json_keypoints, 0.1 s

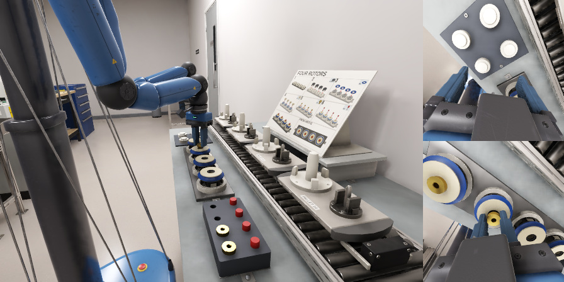R 393 65 39, 0 0 -100, 71 -70 0, 26. L 389 339 90, 0 0 -100, 72 -70 0, 94. Base. Camera 282 -776 322, 17 93 -31, 98 -19 -3
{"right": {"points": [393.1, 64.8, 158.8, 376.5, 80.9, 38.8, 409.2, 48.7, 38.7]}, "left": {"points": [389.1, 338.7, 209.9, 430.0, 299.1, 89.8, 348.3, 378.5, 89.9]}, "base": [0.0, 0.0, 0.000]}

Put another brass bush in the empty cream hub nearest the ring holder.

{"right": {"points": [393.0, 64.8, 152.8, 380.8, 76.7, 32.8, 404.9, 53.0, 32.8]}, "left": {"points": [389.1, 338.6, 209.9, 430.0, 299.0, 89.9, 348.3, 378.4, 89.9]}, "base": [0.2, 0.1, 0.000]}
